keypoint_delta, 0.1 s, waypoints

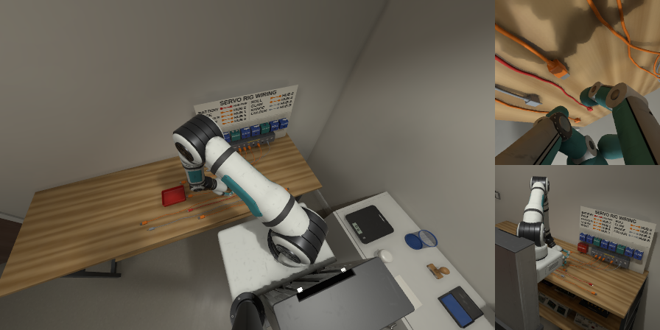R -86 882 449, 59 75 29, 68 -66 33, 38, tips 0 28 100, 17 -6 147, 16 22 108, -15 20 107, -17 -6 147. Camera 949, 0 83 56, 100 0 0

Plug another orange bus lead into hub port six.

R500502501497504497503498500t500500500i501499501m500500500r500500500l500500500
